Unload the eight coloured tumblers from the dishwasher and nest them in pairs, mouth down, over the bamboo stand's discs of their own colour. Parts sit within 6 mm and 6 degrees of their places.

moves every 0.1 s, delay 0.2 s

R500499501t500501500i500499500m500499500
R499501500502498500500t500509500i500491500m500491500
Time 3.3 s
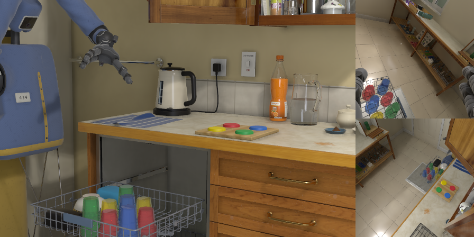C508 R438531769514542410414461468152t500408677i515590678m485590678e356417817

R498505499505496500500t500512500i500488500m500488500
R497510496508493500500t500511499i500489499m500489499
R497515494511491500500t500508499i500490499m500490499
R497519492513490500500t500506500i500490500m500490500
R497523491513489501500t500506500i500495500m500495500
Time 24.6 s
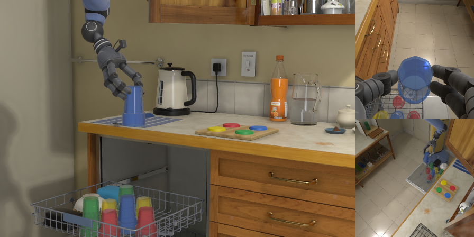C508 R467544711555573460441500419051t500462677i515535678m485536678e427410665

R549474500501490500500e476511461
R551478502500490499500e479531458
R552482502500489499500e483538464
R553487503500488499500e486537471
R553490506501487499500e489536477
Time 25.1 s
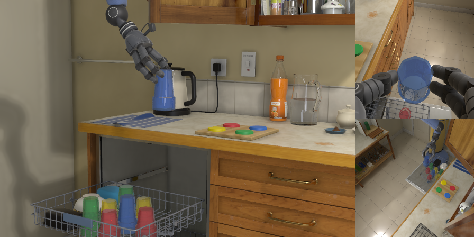C508 R495530711560574470456499410051t500462677i515535678m485536678e417413647

R552494509501486499500e494528486
R552497513501485499500e499516495
R551500517501485498500t500510498m500493499e503508502
R550503521501484498500
R547506525501482498500
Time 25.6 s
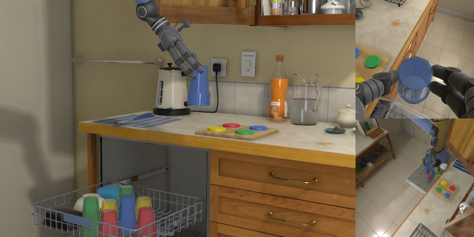C508 R524527716564575485478499402051t500462677i515535678m485536678e414426640

R544509529501481499500
R540511533501481499500
R537512538501481498500e519506525
R534513541501481498500e521507529
R530513544500481498500
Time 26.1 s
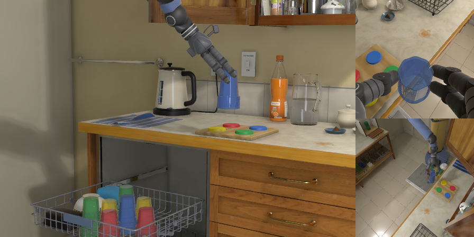C508 R546531729566575504506500400051t500463677i515535678m485536678e420429648

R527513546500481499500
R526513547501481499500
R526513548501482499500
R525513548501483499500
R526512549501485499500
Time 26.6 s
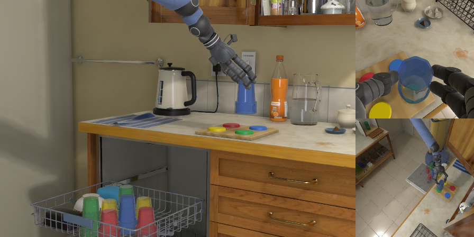C508 R565539754561574528542500409051t500463677i515535678m485536678e431432664

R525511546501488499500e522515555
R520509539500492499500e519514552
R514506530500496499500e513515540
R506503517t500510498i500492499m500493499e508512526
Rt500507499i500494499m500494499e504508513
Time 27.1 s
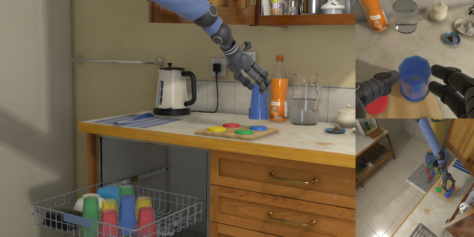C508 R579545777554573541561500420042t500468676i515533677m485532677e442438688

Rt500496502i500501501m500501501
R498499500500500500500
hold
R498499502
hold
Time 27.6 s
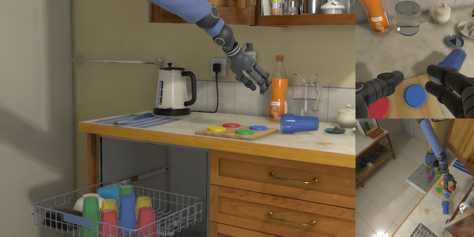C508 R580546779554573542561500421038t500469676i515529678m485529677e443439693

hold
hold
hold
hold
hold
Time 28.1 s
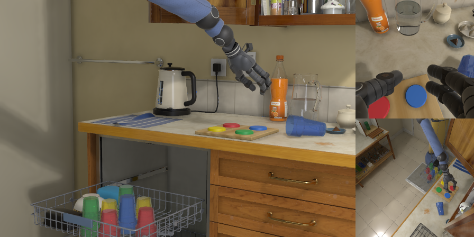C508 R580546780554573542561500421039t500468677i515530678m485530678e443439693

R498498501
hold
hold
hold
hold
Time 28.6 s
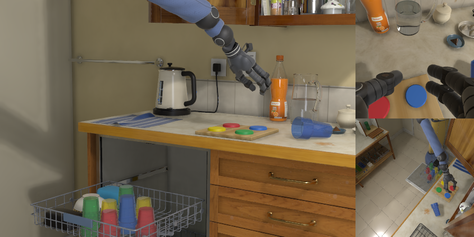C508 R580546780554573542561500421039t500468677i515530678m485530678e443439693

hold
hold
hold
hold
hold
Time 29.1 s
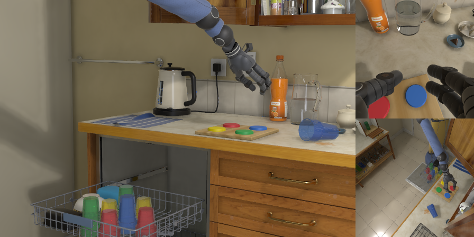C508 R580546780554573542561500421039t500468677i515530678m485530678e443439693

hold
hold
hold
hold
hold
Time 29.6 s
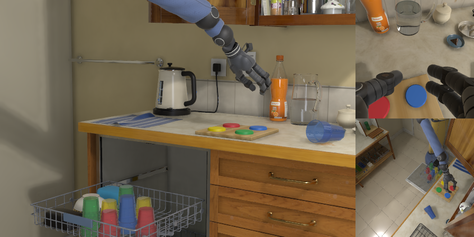C508 R580546780554573542561500421039t500468677i515530678m485530678e443439693

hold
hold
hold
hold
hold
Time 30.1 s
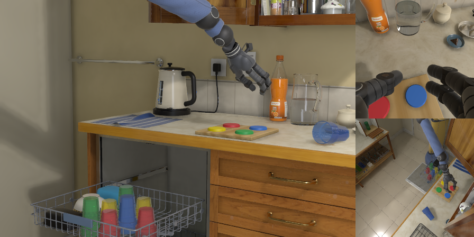C508 R580546780554573542561500421039t500468677i515530678m485530678e443439693

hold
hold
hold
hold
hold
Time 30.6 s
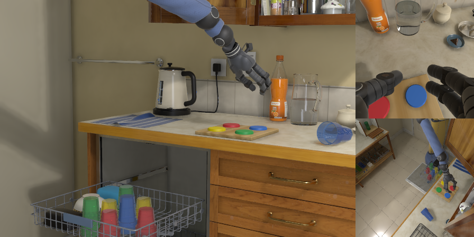C508 R580546780554573542561500421039t500468677i515530678m485530678e443439693

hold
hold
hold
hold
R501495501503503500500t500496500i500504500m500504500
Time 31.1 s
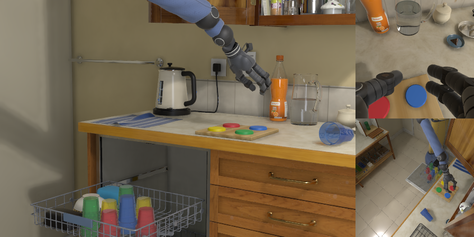C508 R580546780554573542561500421039t500468677i515530678m485530678e443439693

R505491502506507501500t500488500i500512500m500512500
R508488502508511501500t500487500i500514500m500514500
R510486502510513501500
R510485500511514501500
R511484498511515502500t500498500
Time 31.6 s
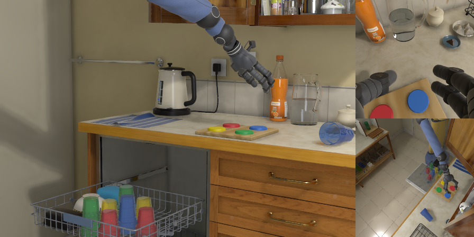C508 R583543780558570542551508415062t500457677i515542678m485541678e443440693

R510484497512515502500
R510484497512514501500
R510484494512514501500
R511484494512514501500
R510485493512514501500
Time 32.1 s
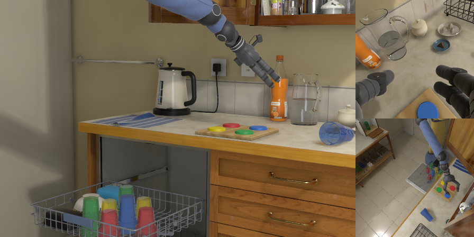C508 R590535779566564540527529408068t500454677i515544678m485544678e442444690

R509485492512514501500
R510484490512514501500
R509484488512513502500
R509485487512513502500
R509485486512514501500
